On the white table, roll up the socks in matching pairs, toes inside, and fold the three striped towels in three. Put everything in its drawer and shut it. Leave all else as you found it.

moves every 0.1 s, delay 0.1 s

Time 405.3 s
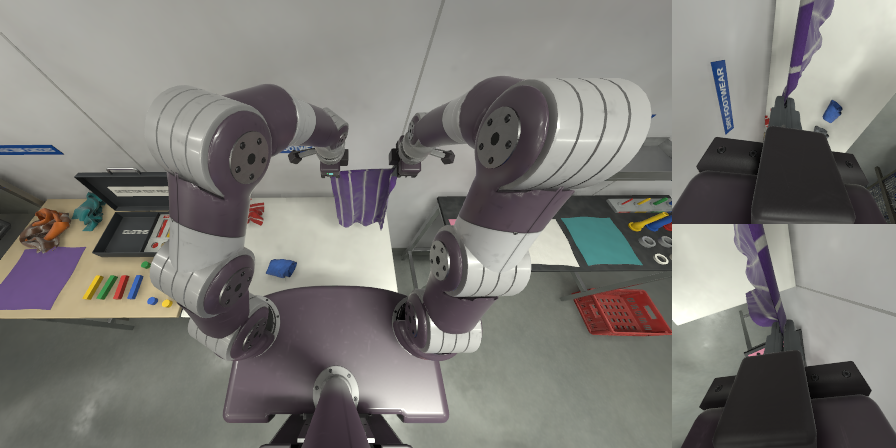C560 R542628372501593538502462593007e542533294 L492628373501593537499537407002e464539299 E500560

hold
hold
hold
hold
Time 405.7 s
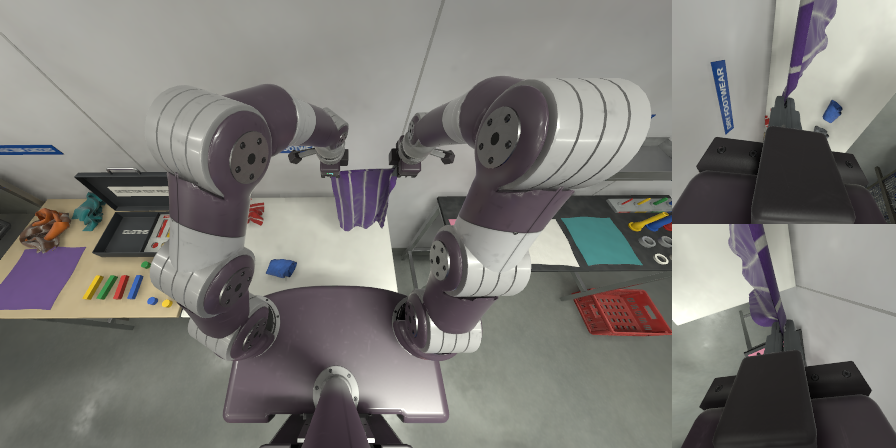C560 R542628372501593538502462593007e542534294 L492628373501593537499537407002e464539299 E500560

hold
hold
hold
hold
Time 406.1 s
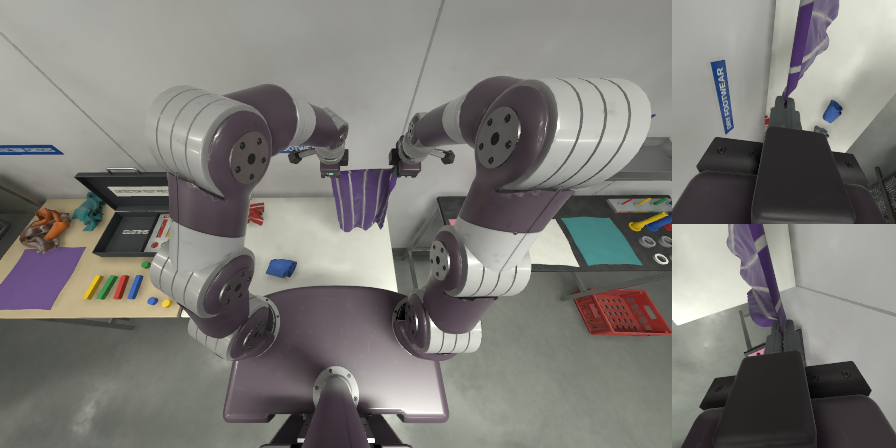C560 R542628372501593538502462593007e542534294 L492628373501593537499537407002e464539299 E500560

hold
hold
hold
hold
